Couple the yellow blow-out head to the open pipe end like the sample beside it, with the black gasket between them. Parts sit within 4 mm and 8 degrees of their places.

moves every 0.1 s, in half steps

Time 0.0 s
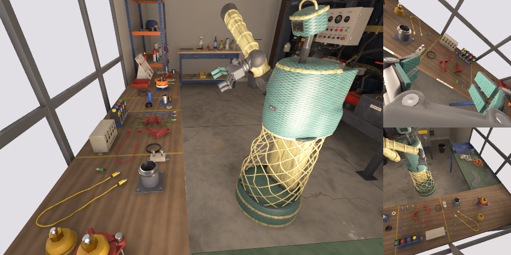C530 R535567490414550497479470593112e564486598

hold
B501500503
B504500509
B507500519
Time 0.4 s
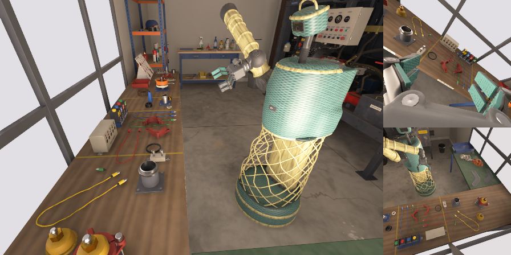C530 R535567487414550495477470593112e563486597

B511500529
R500500494 B515501539
R501500496 B518501547
B521501554
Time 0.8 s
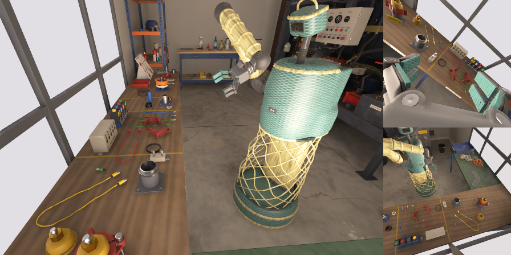C530 R536567466415550484466470589112e552486580

R501500498 B524501561
B526502568
B528502573
B530502576
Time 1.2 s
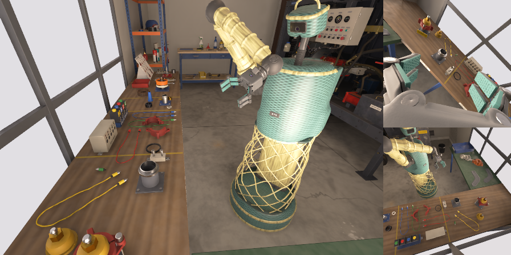C530 R544567432420550467448470580112e536486548

R501500498 B531502578
R501500498 B531502581
B531503581
B531503581
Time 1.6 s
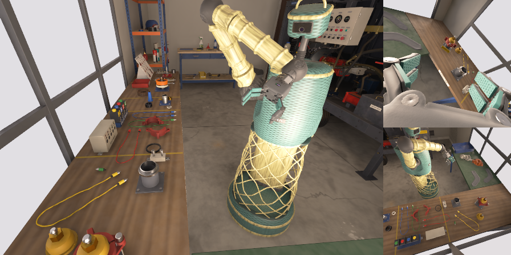C530 R562567395431550448430470565112e526486506

B531502577
B530502573
B528502572
B525502566
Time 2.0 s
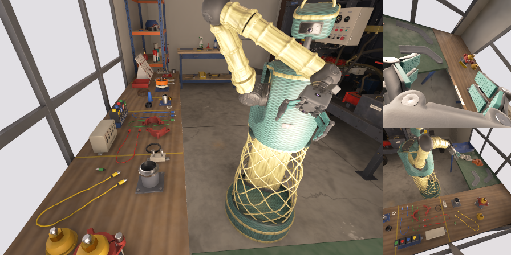C530 R586567366444550435418470548112e526486466

B523502559
B520502552
B517501544
R499500502 B514501535
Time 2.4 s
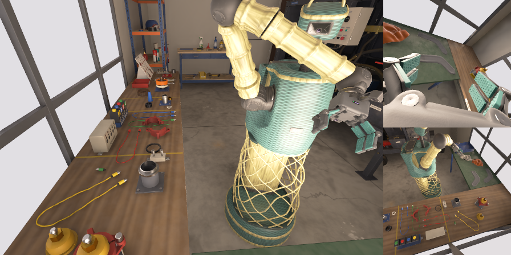C530 R605567350454550427411470536112e532486438

B511501527
R497498503 B507501518
R497498503
B506501497
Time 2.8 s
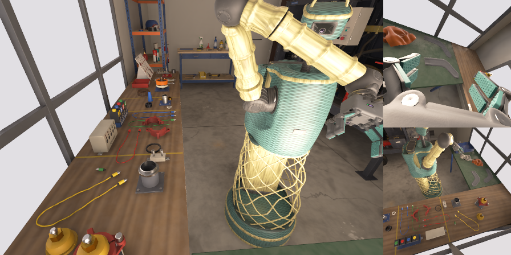C530 R610567346457550425410470532112e534486429

B516501485
B529500471
R497506492 B541499457
B551498448
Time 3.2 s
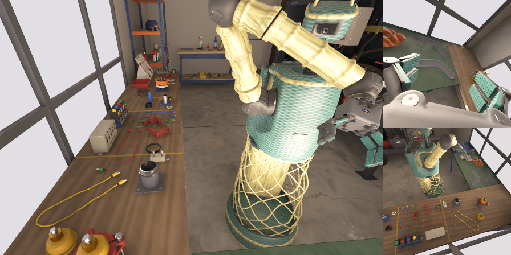C530 R595567336451550429413470539112e528486425

B558497442
R498500499 B562496438
B564496437
B563496440
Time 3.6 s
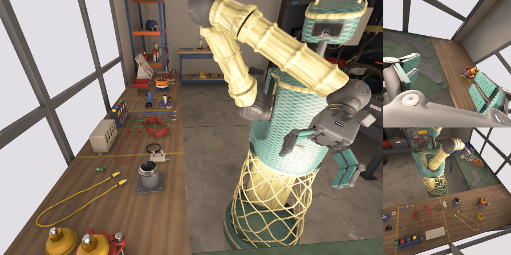C530 R561567322439550439421470554112e511486422

B560497444
B553497451
B543498459
R503498503 B531498471
